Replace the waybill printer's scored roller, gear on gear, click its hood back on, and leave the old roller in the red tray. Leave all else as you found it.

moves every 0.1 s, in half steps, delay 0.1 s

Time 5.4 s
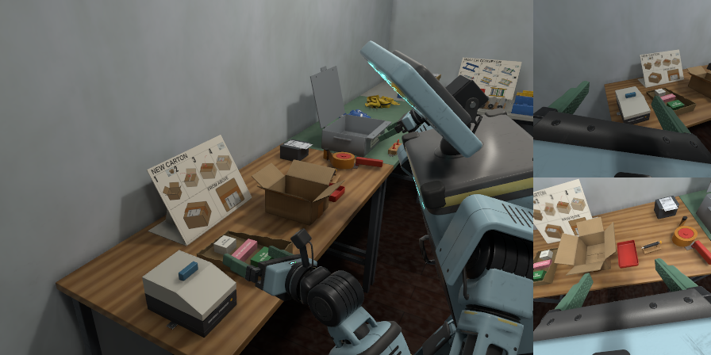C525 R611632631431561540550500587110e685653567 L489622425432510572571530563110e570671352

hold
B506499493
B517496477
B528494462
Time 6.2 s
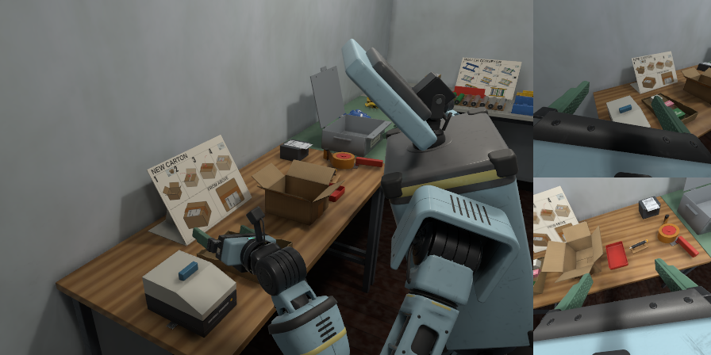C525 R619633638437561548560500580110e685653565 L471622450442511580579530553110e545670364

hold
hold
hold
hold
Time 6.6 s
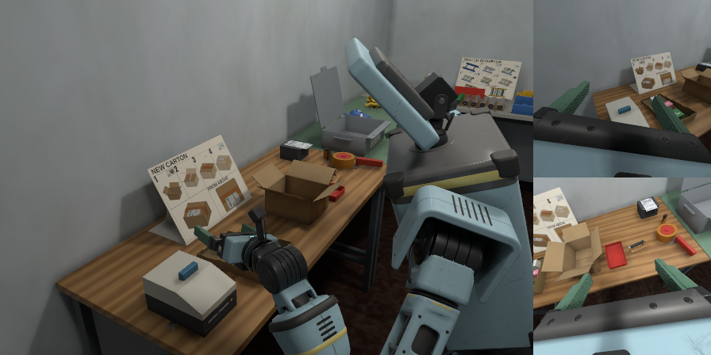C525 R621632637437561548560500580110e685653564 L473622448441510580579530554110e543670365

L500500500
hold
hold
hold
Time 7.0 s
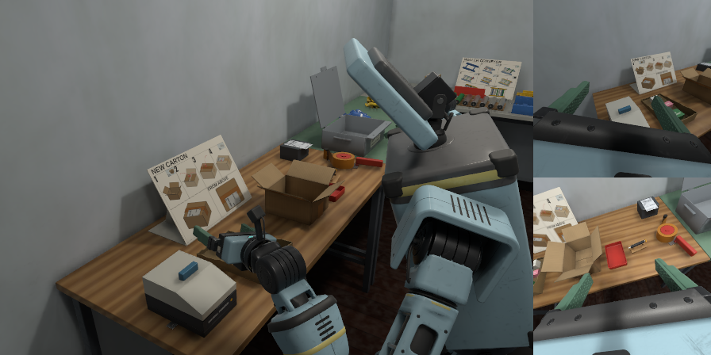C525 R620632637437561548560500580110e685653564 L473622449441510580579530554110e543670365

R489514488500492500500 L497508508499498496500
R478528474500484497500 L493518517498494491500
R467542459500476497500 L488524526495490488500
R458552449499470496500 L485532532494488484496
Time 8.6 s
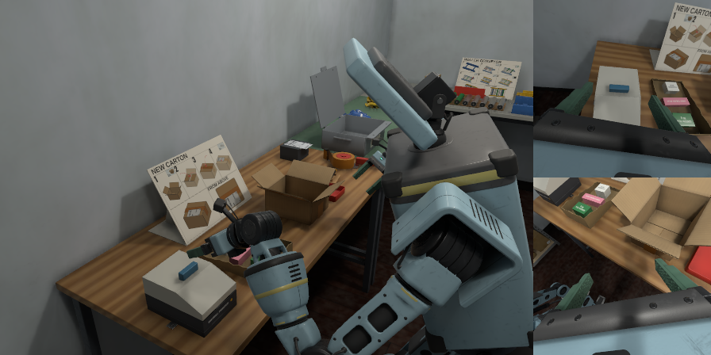C525 R584669592430570485476497597110e679665559 L459652476434557550563505578098e525673399

R444534429499464496500 L478546527493486480500e482486534
R445530431500464494500 L480540520494488484500e479480516
R445526431500466494500 L485532513494490487500e480480507
R449522436499468496500 L488524508496492490497e485484505
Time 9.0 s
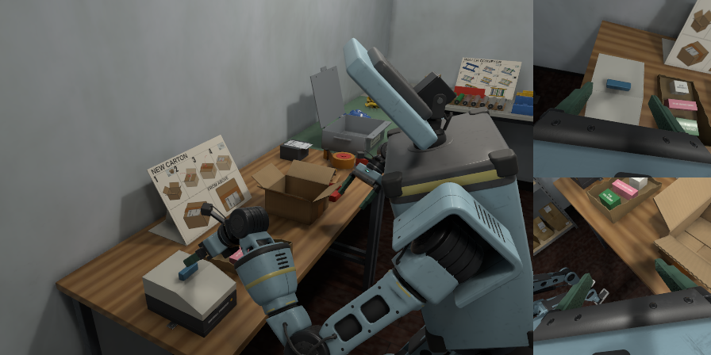C525 R571677577440573468451498587110e673665569 L454661481438568540555501583098e521671406

R460516448500474497500 L493512504
R470512462500480497500
R484506479
R496502495500496500500
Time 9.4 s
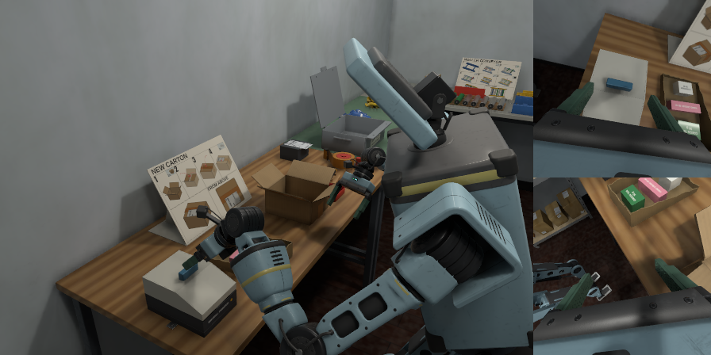C525 R563680567449575458436500577110e665664580 L453664482440570538553500585095e520669407

hold
hold
L487516506499500498496e492492494
L475534511499500498491e488486489
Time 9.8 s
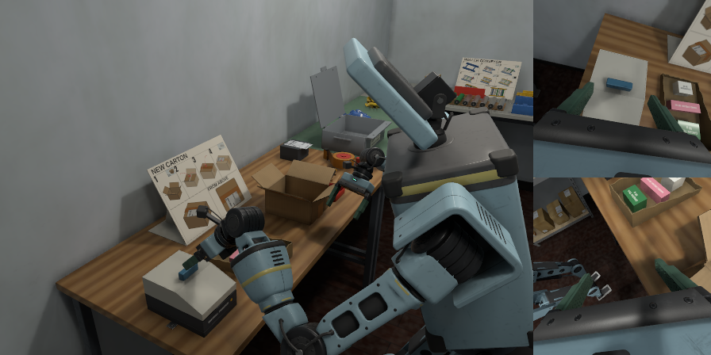C525 R563681567449574457436500577110e664664581 L452664482440570538553500585094e520669407

L468544515e493492495
L469542516500500500497
L472542516
L475536514501500502497
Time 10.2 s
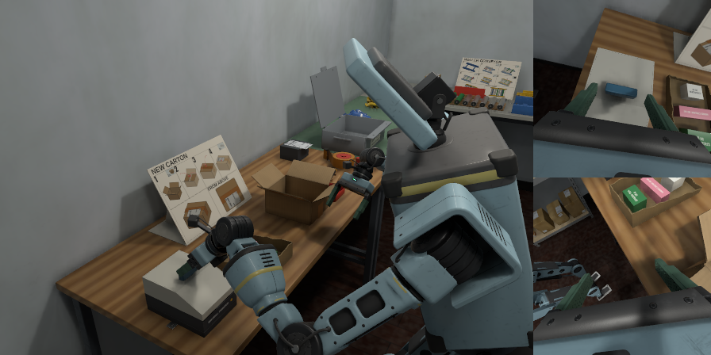C525 R563681567449574457436500577110e664664581 L446673486440571537553500585083e518667407

L479532510
L484526509
L492516507
hold
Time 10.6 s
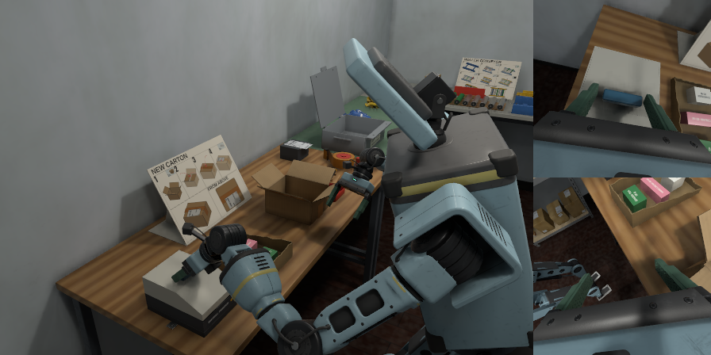C525 R563680567449574457436500577110e664664581 L441680488440571537553500585080e518668409

L500500500
L500500500500500500460
L500500500500500500460
L500500500500500500460
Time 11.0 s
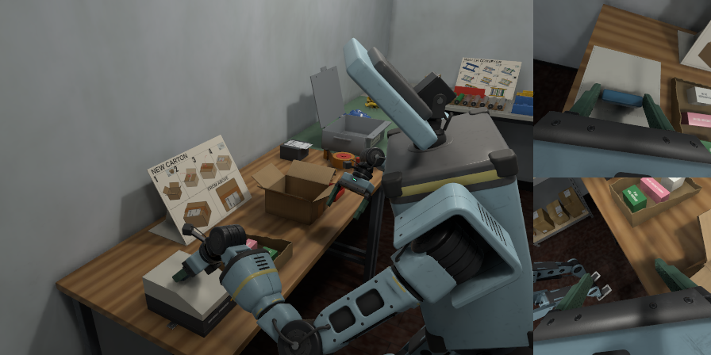C525 R563680567449574457436500577110e664664581 L442680488440571537553500585067e519668410

L499498498500500500460
L499498498500500500490
L499498498500500500490
L499498498500500500490
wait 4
R484498485500502500497 L499490498
R465498466500502500492 L499478498
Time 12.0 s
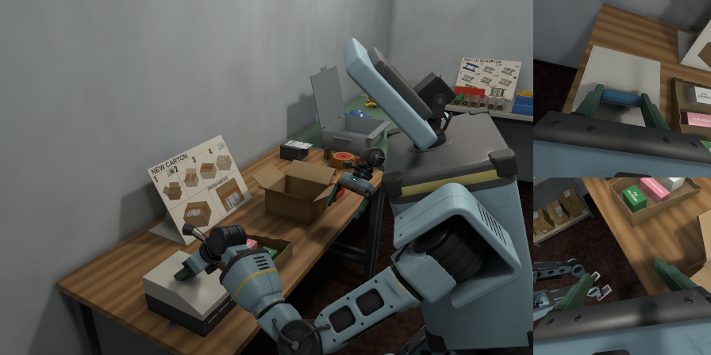C525 R563681567449574457436500577110e664664581 L442680488440571538553500585064e519668410

R448498450 L499466498
R436498439500502500493 L500464500
R427498431e407524533 L501452502
R423496427498502501494e392534519 L498434501
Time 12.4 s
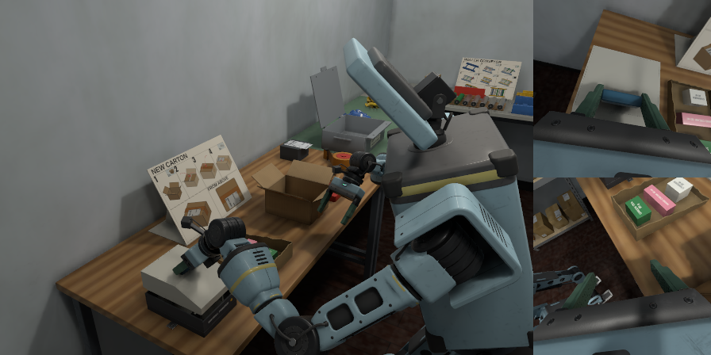C525 R551680555448575458437500578095e653666588 L441674488440571537553500585064e517666410

R420496424498502501500e382542502 L493412501e467454508
R422496425500504500494e379548483 L484402503
R422496425e378548466 L461408510
R420496424498502501494 L439422518
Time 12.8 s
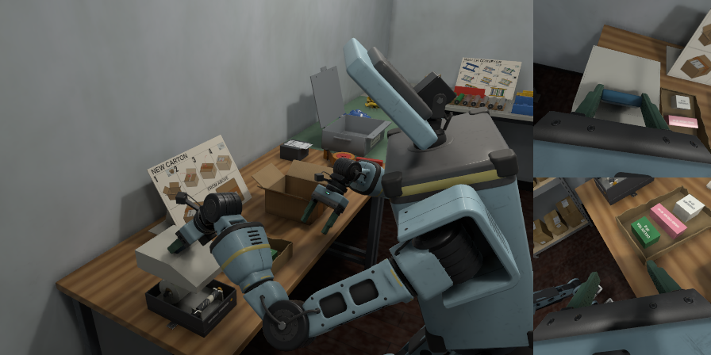C525 R534680539447575459439500579083e629674589 L439655489440571538553500585064e511657412

R422496425498502501500 L420446524
R420496426500504500494 L409462526e470416545
R422496432 L410478525e476418545
R426496437500502500494 L418484518
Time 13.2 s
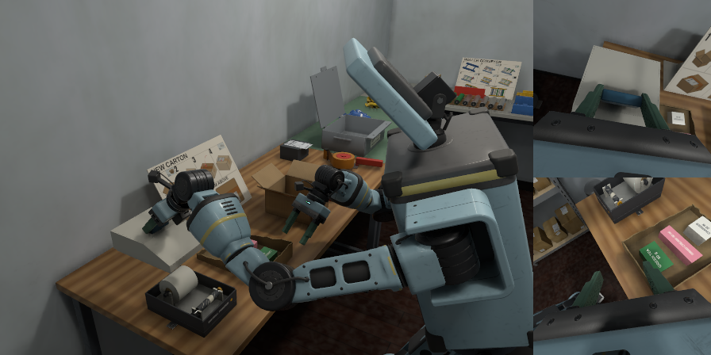C525 R516679524447575460440500580071e604682578 L421644494441571537553500585064e504641422

R425496438498496501500 L435490517
R419494438498488501493 L449488515
R415496439501482502500 L470494508
R412494439501478502494 L487498503
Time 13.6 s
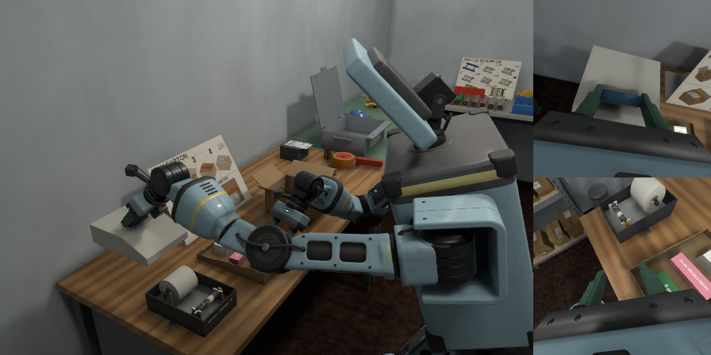C525 R499679510449574457436500577058e585681568 L408642497440571538553500585064e502626433

R409492441498474501500e418464452
R407492448498474501495e420458450
R408494455500476500500
R411494461500478500497
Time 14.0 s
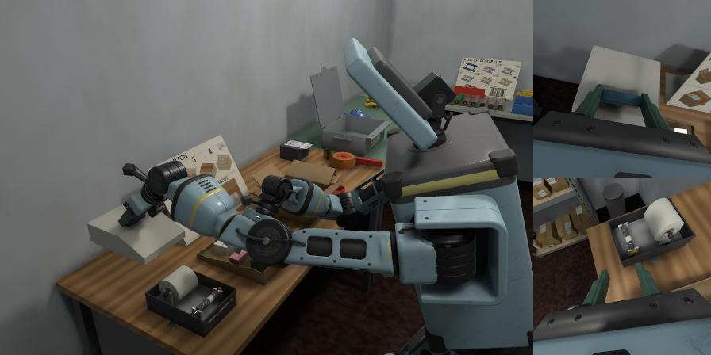C525 R480678498457575449423500564047e567673558 L407642497440571538553500585064e502623435

R424492471498482501500
R442494479498486501500
R467496489498490501500
R487496498
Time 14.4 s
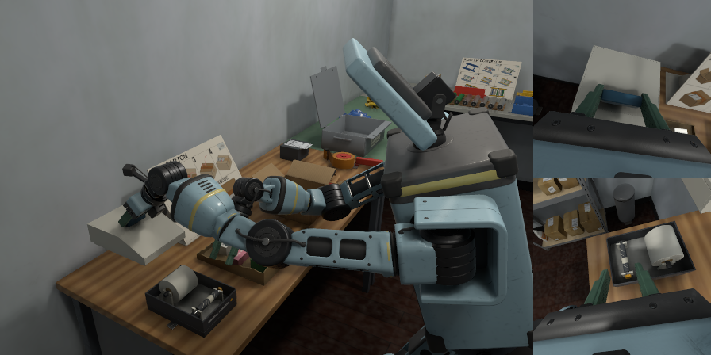C525 R465676492465575443416501554044e553662550 L407642497440571538553500585064e502624435

hold
hold
R492514488500502500497
R485528473500502500495
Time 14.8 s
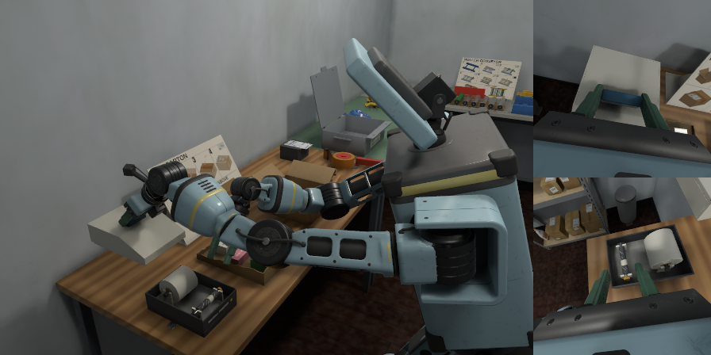C525 R464676492465574443415500553042e552660549 L408642498440571538553500585064e502624435

R480542462
R477554462501502502496
R481566466
R486570475
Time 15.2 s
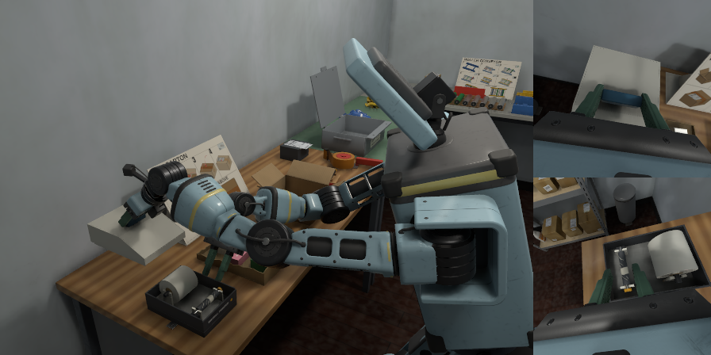C525 R460686484464574444416500554035e550660542 L407642497440571538553500585064e502624435

R492562488
R496548495
R500536500e507510486
R502528499
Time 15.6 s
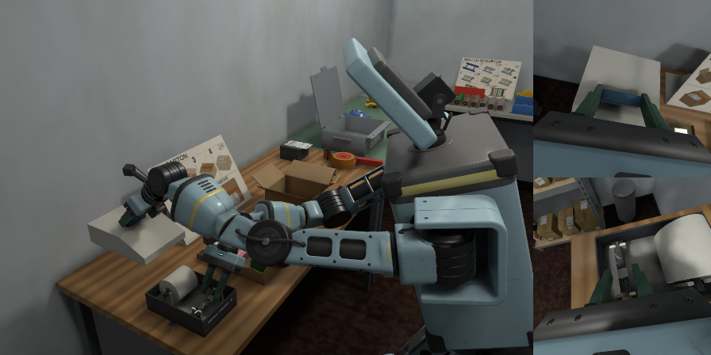C525 R458699482464574444416500554035e551661538 L407642498440571538553500585064e502624435

R500514500
R500506500
hold
R500500500500500500465
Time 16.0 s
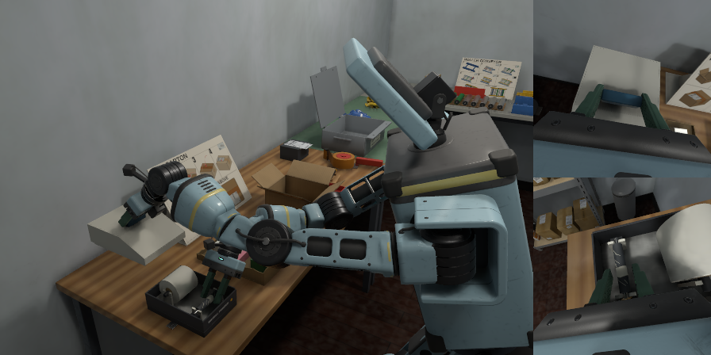C525 R458702481464574444416500554035e551662536 L407642497440571538553500585064e502624435

hold
hold
hold
hold
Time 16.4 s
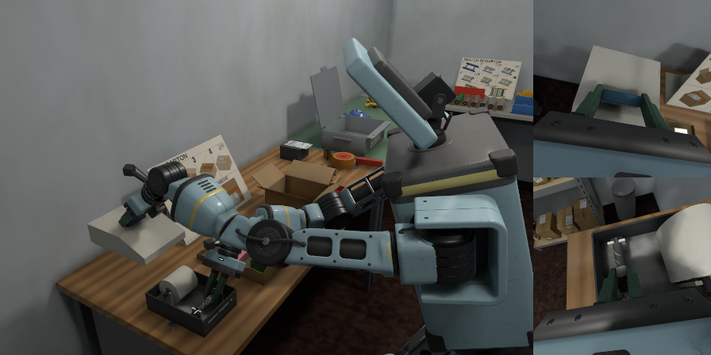C525 R458702481464574444416500554017e551662536 L407642498440571538553500585064e502624435

hold
R501480502
R501458502
R500434500
R502420499
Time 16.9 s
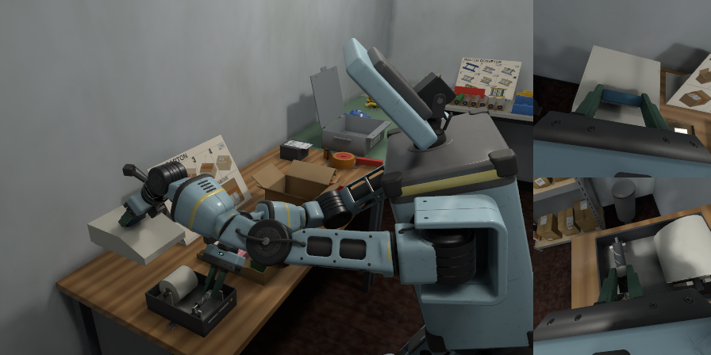C525 R458696482464574444416500554017e551662537 L407642498440571538553500585064e502624435

R502408499
R500404500
R500406500e480468501
R500414500
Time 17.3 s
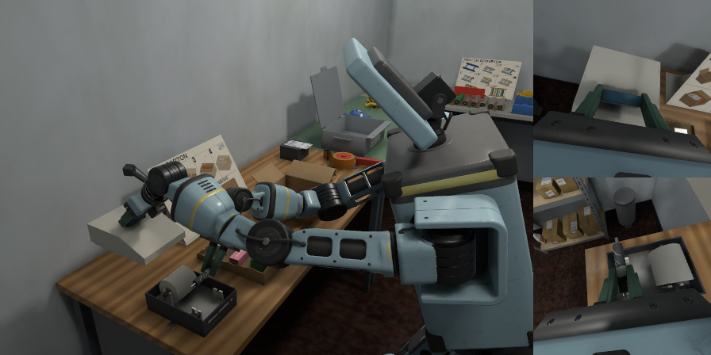C525 R458676482464574444416500554017e548656540 L407642498440571538553500585064e502624435

R502432499
R502448499
R500472500
R500490500
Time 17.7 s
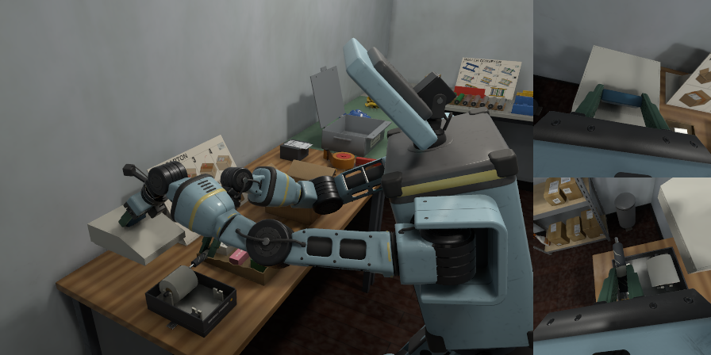C525 R458663481464574444416500554017e544650540 L408642498440571538553500585064e502624435

hold
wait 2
B499499500
B499497500
B499494500
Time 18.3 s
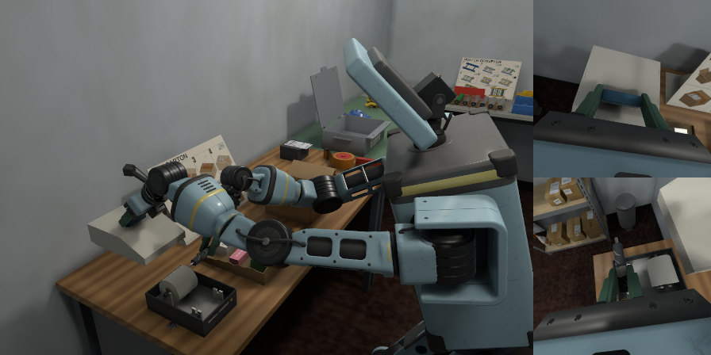C525 R458662482464574444416500554017e544650540 L408643498440571538553500585064e502624435

B498492500
B497490499
B497488499
L502498499 B496485500
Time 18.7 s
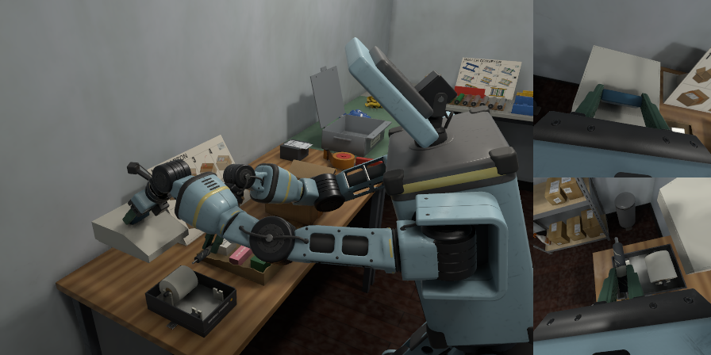C525 R460662485464574444416500554017e546650543 L410642501440571538553500585064e504624438

B496483500
B495481499
B495480499
B494478499
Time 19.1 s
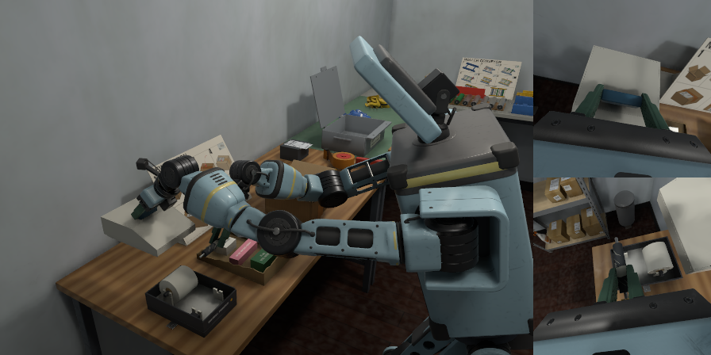C525 R464662492464574444416500554017e550650550 L414643508440571538553500585064e508624444

B494475499
B493473499
B493472499
B492470499
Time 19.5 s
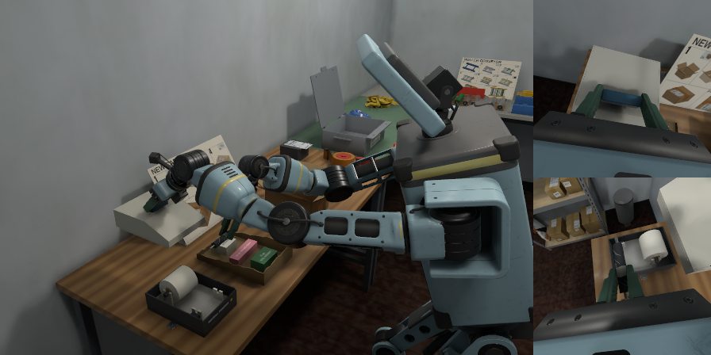C525 R470662502463574444416500554017e556650559 L420643518440571538554500584064e513624454

B492469499
B492467499
B491466499
B491465498
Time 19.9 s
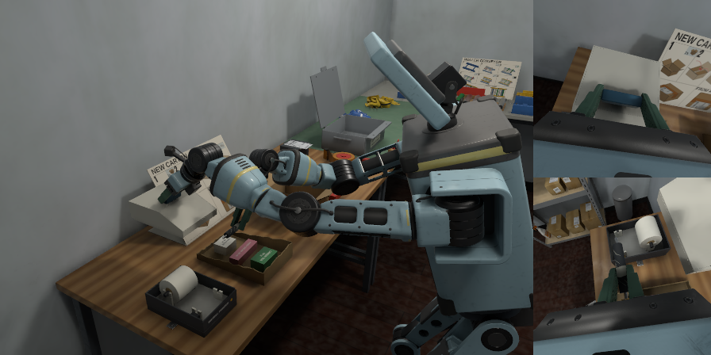C525 R478662514463574444416500555017e563650571 L427642531441571538554500584064e520624466

B491464498
B490462499
B490461499
B490461498
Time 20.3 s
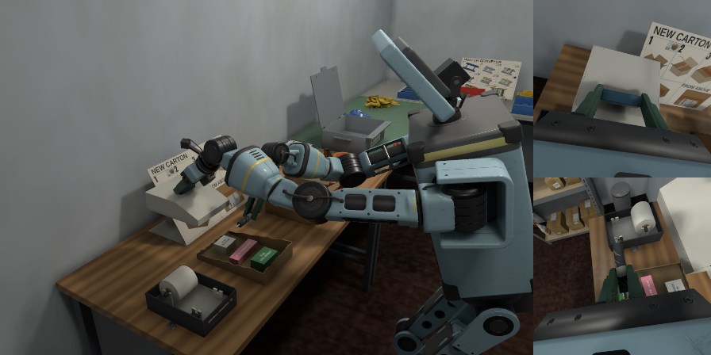C525 R486662529463574444417500555017e572650585 L436643545441571538554500584064e529624480

B490461498
B490460499
B490460499
B490460498
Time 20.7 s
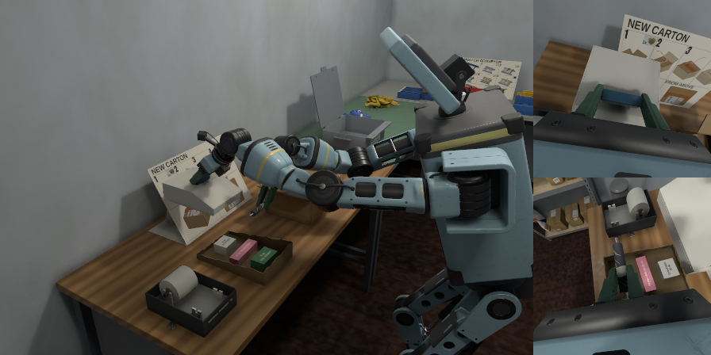C525 R496662545463574444417500555017e582650600 L446643561441571539555500584064e538624495

B489459498
B489459499
B489459499
B490459498
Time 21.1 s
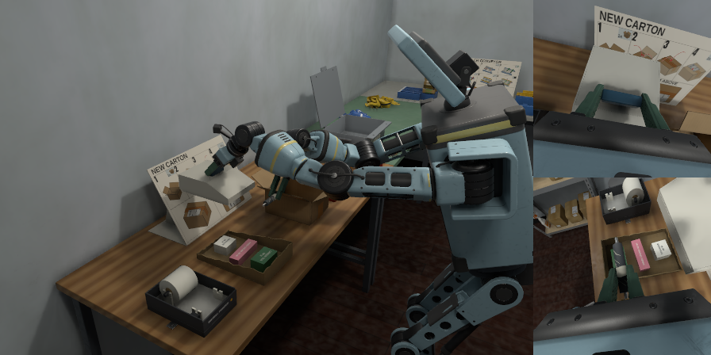C525 R506662561463574444417500556017e592650616 L456642578441571539555500584064e548624511

B490460498
B490460499
B490461499
B490462499
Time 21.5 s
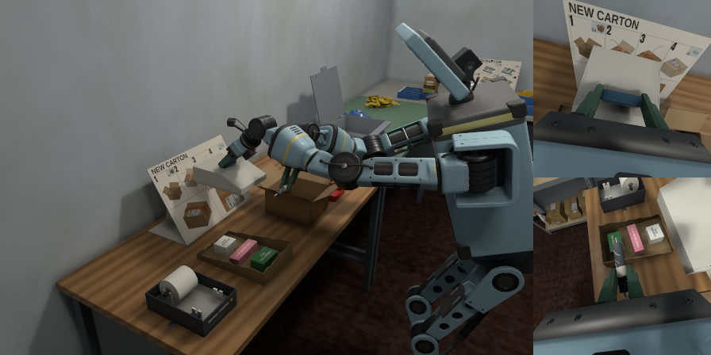C525 R515662576462574445417500556017e602650631 L465643594441571539555500583064e557624527

B490463498
B491464498
B491465499
B491466499
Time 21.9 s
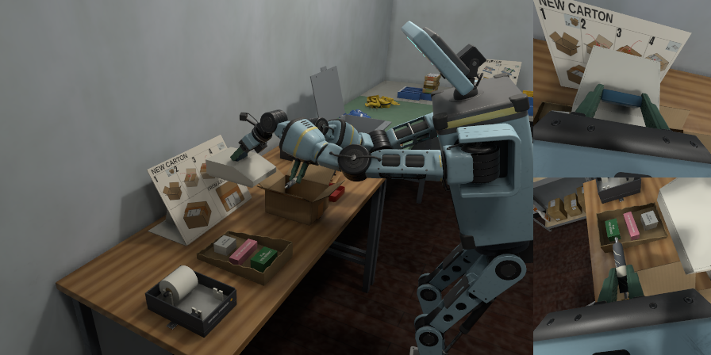C525 R525662591462574445418500557017e611650645 L475642608441571539556500583064e566624541

B492467499
B492469499
B492471499
B493473499
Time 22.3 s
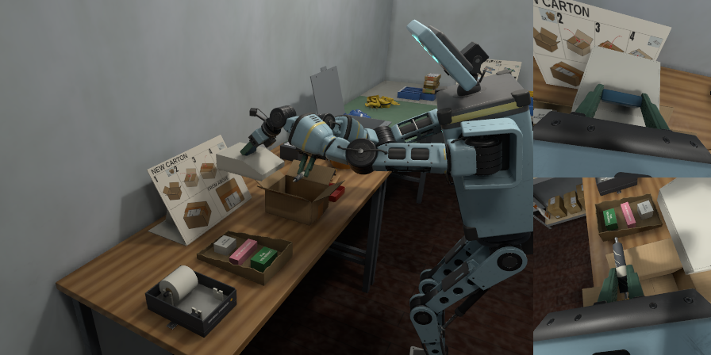C525 R533662603462574445418500557017e619650658 L483643621441571540556500583064e574624554

B494474499
B494476499
B494478499
B495480499
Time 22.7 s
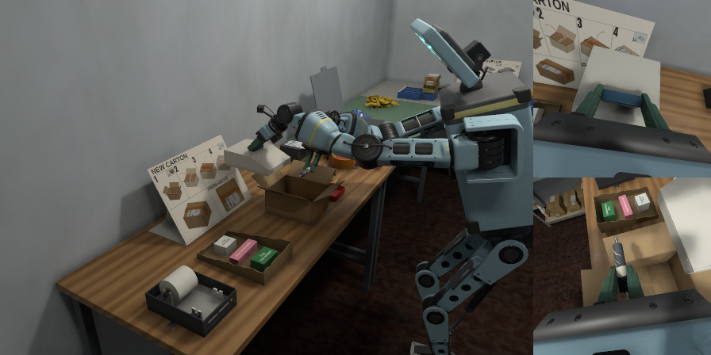C525 R539662613462574445418500557017e626650668 L489643631442571540556500583064e580624564

B495482499
B496484499
B497486500
B497488500
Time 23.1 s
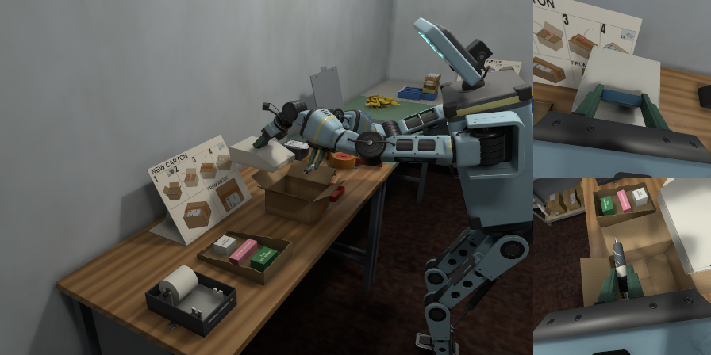C525 R543662620461574445418500557017e631650675 L493642638442571540556500583064e585624571

B497491500
B498493499
B499495500
hold
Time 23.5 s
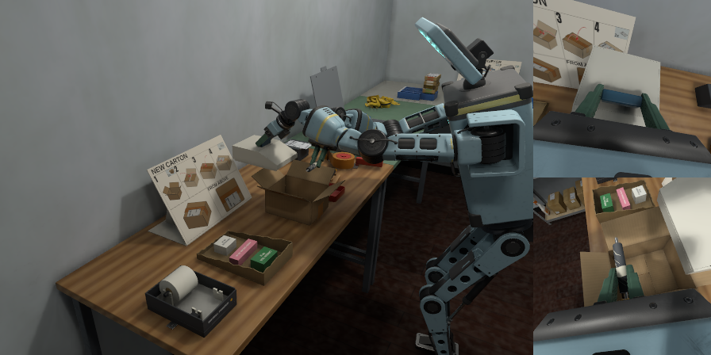C525 R545662623461574445418500557017e633650678 L496642641442571540556500583064e587624575

hold
hold
hold
hold
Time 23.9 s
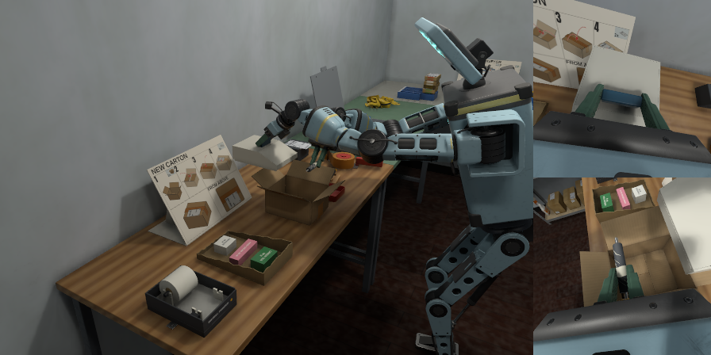C525 R545662623462574445418500557017e634650679 L495643641442571540556500583064e588624575

hold
R509500513500508500500
R519500528500516500500
R529500546500524500500
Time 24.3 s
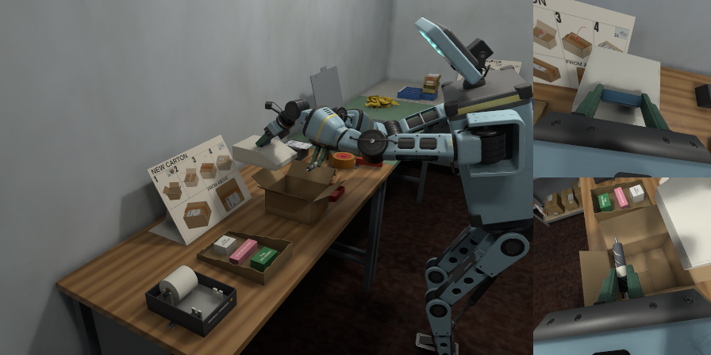C525 R547662625459574447420500561017e634651680 L495643641442571540556500583064e588624575

R534498558500530500500
R540500564499534498500
R542500567499536498500e541542538
R542498570500536500500e541540535
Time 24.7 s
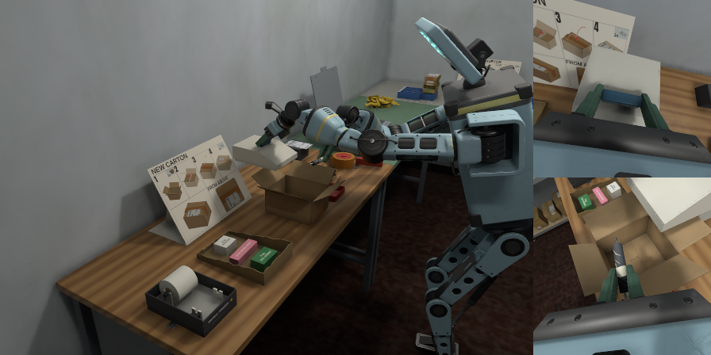C525 R554662638448574457436500577017e641659689 L496643641442571540556500583064e588624575

R542498570500536500500e540534534
R543500571500536500500
R542502570500536500500
R543508568499536498500
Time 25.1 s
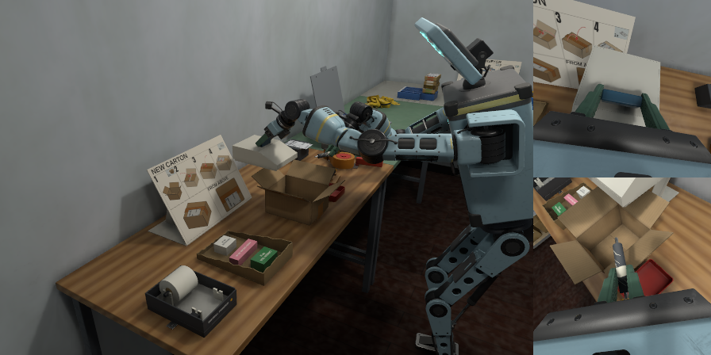C525 R564662653438574473459500591017e650667697 L495642641442571540556500583064e588624575

R541518565499538498500e543520534
R534538558500538500500e546518537
R527556543500536500500e543516534
R514570522500536500500e532510525
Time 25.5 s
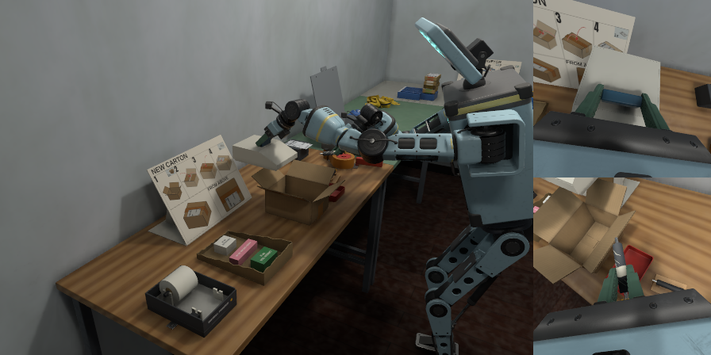C525 R572668666434574490486500599017e660671704 L496643641442571540556500583064e588624575

R502574509500536500500e518504511
R496576498502534499500e502494509
R495574491499532498500e482466529
R496562495500522500500e479456537
